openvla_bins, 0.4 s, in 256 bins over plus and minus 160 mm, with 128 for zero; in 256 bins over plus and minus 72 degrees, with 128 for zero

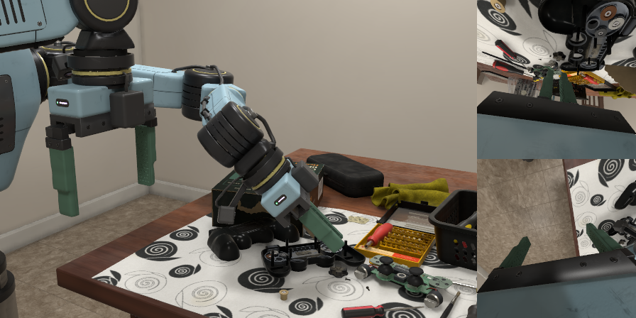R -147 34 598, 0 96 27, 53 -23 82, 110. L 134 113 743, 70 70 12, 10 -27 96, 14. Camera 364, 0 -96 -27

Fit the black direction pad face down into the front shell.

128 128 128 128 128 128 255 126 146 132 128 129 128 32
